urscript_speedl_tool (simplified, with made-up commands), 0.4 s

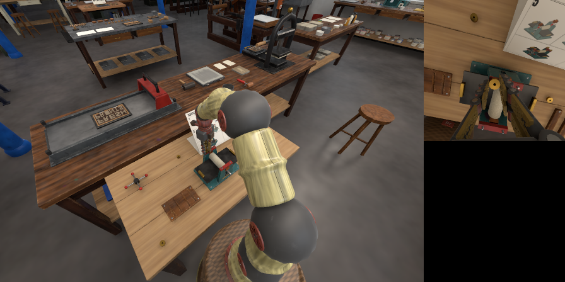R -33 748 596, 0 100 0, 57 0 82, 23. Base. Head -29 48. Camera 906, 0 75 66, 100 0 0

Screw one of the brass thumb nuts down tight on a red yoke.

speedl(in_tool([0.004, 0.001, 0.001, 0.00, 0.00, 0.80]), a=5)
rq_move(191)
set_base([0.000, 0.000, 0.000])
set_head([0.00, 0.00])
